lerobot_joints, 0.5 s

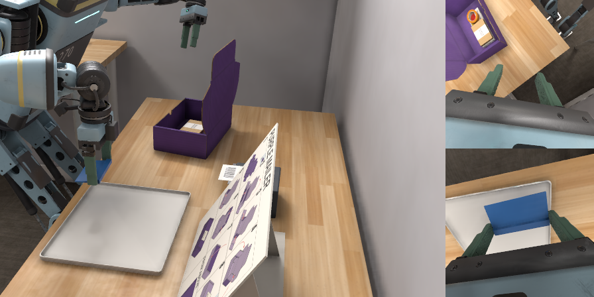R joints 107 90 -84 117 87 -85 21, 388 -473 98, 1 -1 -100, -10 99 -1, 99. L joints 112 62 -69 118 -70 85 -84, 428 211 216, -6 -43 -90, -63 72 -30, 60. Torso joints 386. Base. Camera 815 -1403 656, -14 88 -45, 98 18 4
{"right_j1.pos": 107.0, "right_j2.pos": 89.6, "right_j3.pos": -83.9, "right_j4.pos": 116.6, "right_j5.pos": 87.0, "right_j6.pos": -84.9, "right_j7.pos": 21.4, "right_grip.pos": 90, "left_j1.pos": 111.6, "left_j2.pos": 61.5, "left_j3.pos": -69.2, "left_j4.pos": 118.2, "left_j5.pos": -69.6, "left_j6.pos": 85.0, "left_j7.pos": -83.8, "left_grip.pos": 55, "t1.pos": 385.6, "forward.pos": 0.0, "left.pos": 0.0, "turn_left.pos": 0.0}

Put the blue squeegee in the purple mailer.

{"right_j1.pos": 118.4, "right_j2.pos": 80.1, "right_j3.pos": -86.9, "right_j4.pos": 116.8, "right_j5.pos": 90.6, "right_j6.pos": -92.4, "right_j7.pos": 37.0, "right_grip.pos": 86, "left_j1.pos": 113.0, "left_j2.pos": 61.6, "left_j3.pos": -69.8, "left_j4.pos": 118.2, "left_j5.pos": -69.0, "left_j6.pos": 85.0, "left_j7.pos": -83.7, "left_grip.pos": 55, "t1.pos": 382.0, "forward.pos": 0.0, "left.pos": 0.1, "turn_left.pos": 0.0}
